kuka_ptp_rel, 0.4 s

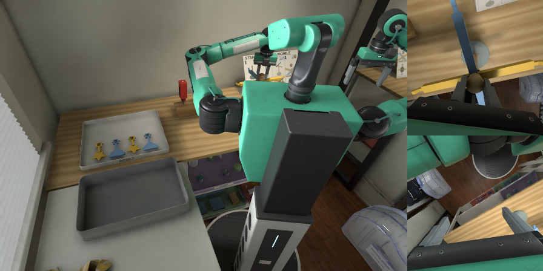R joints 132 70 -75 135 -37 114 -101, 260 -299 468, 0 0 -100, 0 100 0, 110. L joints 93 18 -78 88 92 -102 -110, 597 16 296, 0 0 -100, -2 -100 0, 32. Torso joints 625. Base. Camera -594 240 890, 75 5 -66, 9 -100 2

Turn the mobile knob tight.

R: PTP_REL {A1 -0.28, A2 0.38, A3 -0.11, A4 0.55, A5 -0.32, A6 -0.31, A7 -0.12}
L: PTP_REL {A1 -0.06, A2 0.05, A3 -0.57, A4 0.18, A5 0.07, A6 0.51, A7 0.07}
L: GRIP(48.3)
SET_torso({t1 3.9})
